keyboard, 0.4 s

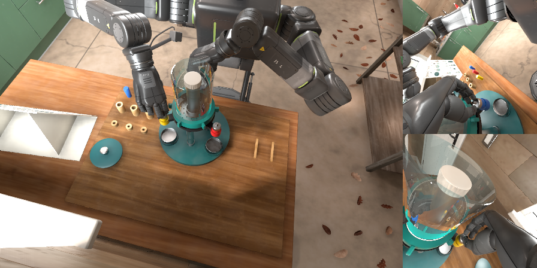R -113 543 355, 0 100 0, 32 0 -95, 4, tips 15 38 124, 24 56 126, 6 57 125, -10 40 66, -21 39 60. L 9 542 475, -7 98 -19, 94 0 -33, 9, tips 15 -35 125, 24 -59 126, 6 -59 126, -10 -40 66, -21 -39 59. Base. Camera 755, 1 89 45, 100 -1 0

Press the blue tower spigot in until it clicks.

R> f9 w1 thumb -1 -4 2 index 1 1 1 middle 0 -1 1 L> f9 x9 thumb 1 -9 -4 index -1 5 -2 middle 0 5 -3 ring 0 -1 -1 little 0 0 -1
